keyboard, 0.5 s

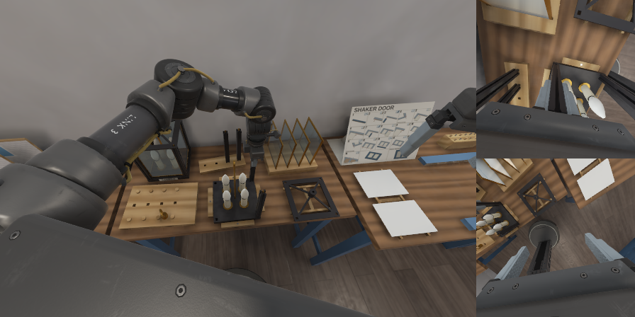R 392 263 215, 0 100 0, 97 0 -25, 110. L 66 597 451, 0 100 0, 10 0 -100, 20. Base. Head 14 52. Camera 770, 0 79 62, 100 0 0

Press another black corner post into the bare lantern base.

L> z18
